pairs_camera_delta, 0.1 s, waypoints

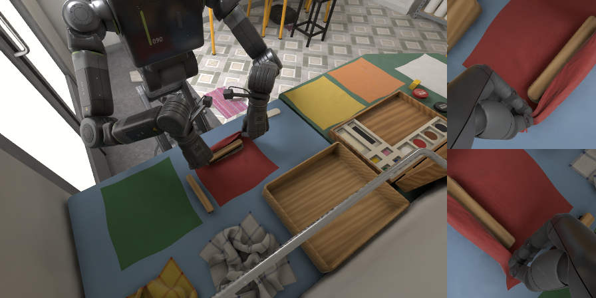R -82 21 717, -22 18 96, 68 74 2, 0, tips 15 40 124, 22 46 124, 8 49 127, -12 47 122, -28 49 110. L 77 -61 783, -23 18 96, -24 -96 12, 0, tips 15 -40 125, 20 -52 126, 3 -47 125, -13 -47 122, -28 -49 109. Base. Camera 663, -2 -57 -82

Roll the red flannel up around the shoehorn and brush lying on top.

R: position x=+8 y=+10 z=-9 rotation rx=+4.9 ry=-2.8 rz=+1.7 grip=+1 thumb thumb_x=+3 thumb_y=+28 thumb_z=-13 index index_x=-3 index_y=-14 index_z=-7 middle middle_x=-3 middle_y=-10 middle_z=-5 ring ring_x=+0 ring_y=+0 ring_z=+0 little little_x=+0 little_y=+0 little_z=+0 | L: position x=+8 y=+7 z=-7 rotation rx=+5.2 ry=-2.7 rz=+1.8 thumb thumb_x=+4 thumb_y=-31 thumb_z=-15 index index_x=+0 index_y=+20 index_z=-8 middle middle_x=+1 middle_y=+7 middle_z=-4 ring ring_x=+0 ring_y=-1 ring_z=+0 little little_x=+0 little_y=-1 little_z=+0 | base forward=+1 left=-1 turn_left=+0.0
